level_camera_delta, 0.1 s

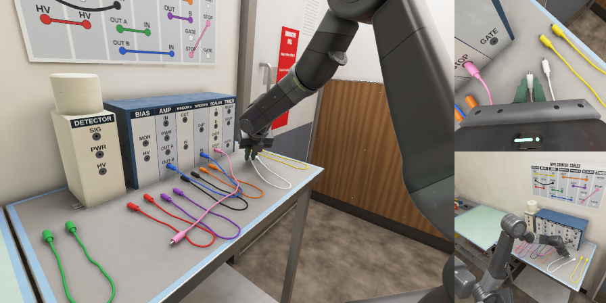R 93 317 779, -9 87 49, 98 0 17, 12. Base. Camera 345, 1 36 93, 100 -3 0

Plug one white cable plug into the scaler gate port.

R490459498500491500488 B500500500
